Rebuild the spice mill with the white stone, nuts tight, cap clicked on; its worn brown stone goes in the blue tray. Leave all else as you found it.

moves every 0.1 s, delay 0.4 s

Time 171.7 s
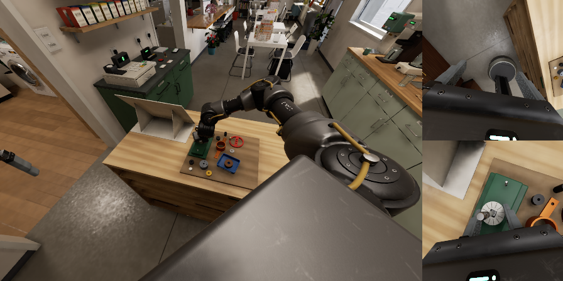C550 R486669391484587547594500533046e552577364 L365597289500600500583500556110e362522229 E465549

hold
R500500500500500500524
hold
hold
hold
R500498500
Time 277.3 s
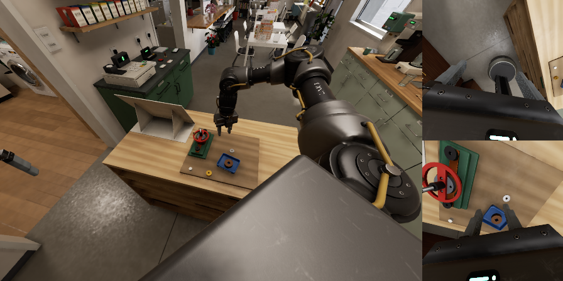C550 R525651380500600500596500528046e576554363 L365597289500600500583500556110e362521229 E465549

R503526499
R499521500
R499517500
R500512500
R501508499
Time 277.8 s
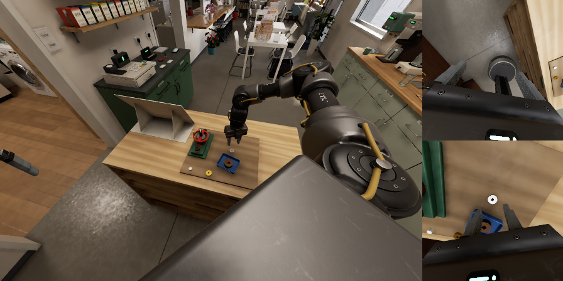C550 R533666378500600500597500523046e582563361 L365597289500600500583500556110e362521229 E465549

R500504500
hold
hold
hold
R500508500
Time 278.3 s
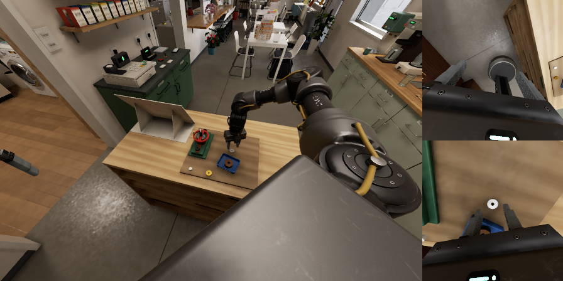C550 R533671378500600500597500523046e580567361 L365597289500600500583500556110e362521229 E465549

R501516500e494506501
R501518500
R500515500
R500512499
R500508500
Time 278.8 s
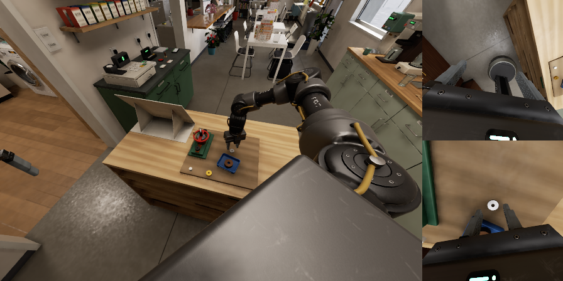C550 R533676378500600500597500523046e579569362 L365597289500600500583500556110e362521229 E465549

R500504500
hold
R500500500
hold
R500500500500500500460
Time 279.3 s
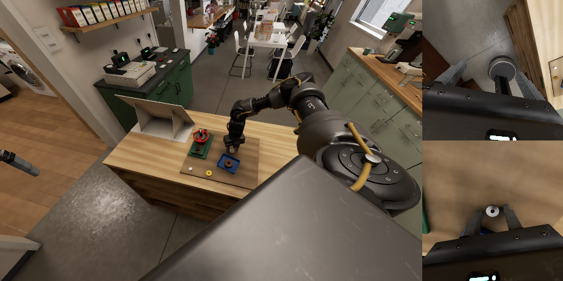C550 R533681378500600500597500523046e577572362 L365597289500600500583500556110e362521229 E465549

R500500500500500500460
R500500499500500500460
R500499499500500500461
R500499500
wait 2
R500495500
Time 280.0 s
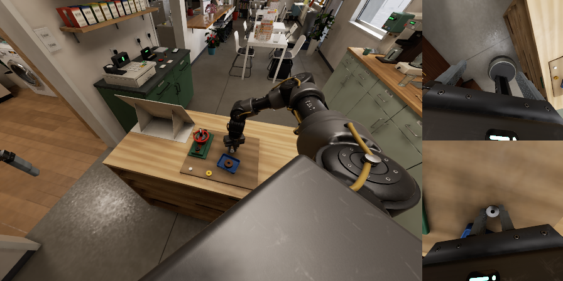C550 R533681378500600500597500523027e577572362 L365597289500600500583500556110e362521229 E465549

R499488500
R492476502500499500500
R485466503500498500500
R475461506500497500500
R467461508499497499500
R461462509499497499500
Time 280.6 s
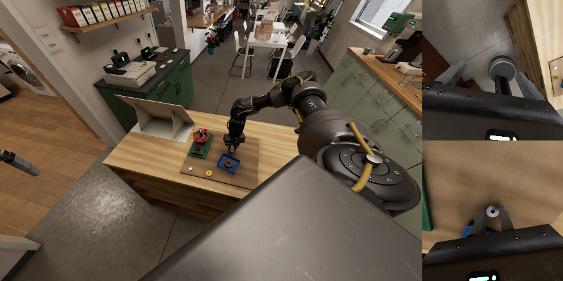C550 R532676378500600500597500523027e578569362 L365597289500600500583500556110e362521229 E465549

R460465510500497500500e465478507 Le500500500
R458467511500497500500e464479506
R458469511500497500500e460483503
R461473509500497500500
R462476509500497500500
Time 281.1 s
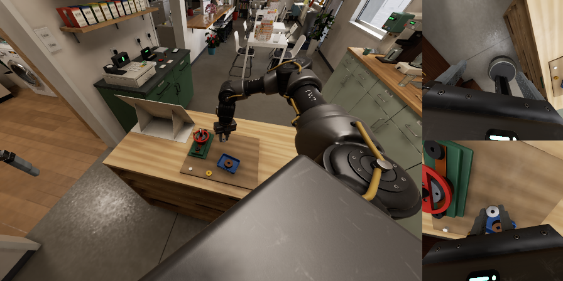C550 R515656382500600500596500528027e566558365 L365597289500600500583500556110e363521229 E465549

R467482508500498500500
R471486508500498500500
R477494506
R483500504501499500500
R491505502
